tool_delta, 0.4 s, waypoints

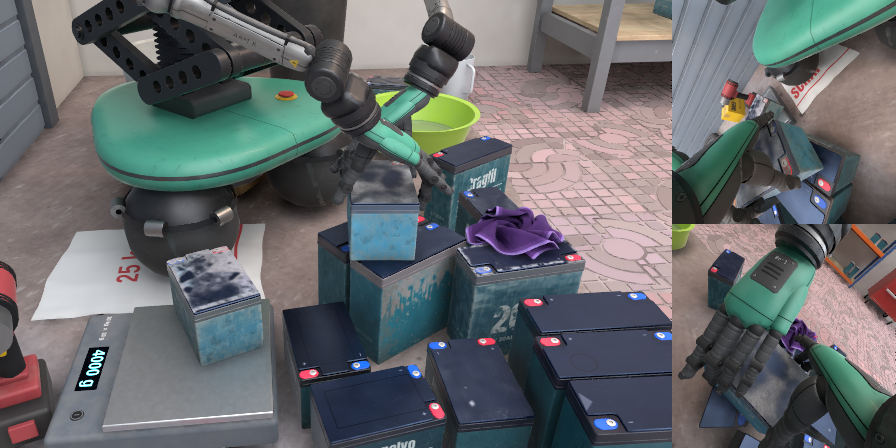R 74 412 796, -8 100 3, 96 7 28, 96, tips 13 -24 118, 26 140 100, 4 99 127, -13 95 124, -37 122 87. L 97 417 889, 16 96 -22, 99 -14 10, 96, tips 17 -19 126, 26 -141 100, 5 -129 118, -13 -129 111, -37 -121 88. Camera 671, 0 50 87, 100 -1 0

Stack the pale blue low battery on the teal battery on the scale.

R501495501500500501500t500500500i499495505m502504500r501503500l500500501 L501507500500500496490t509471496i500498497m499522508r501522511l500500500
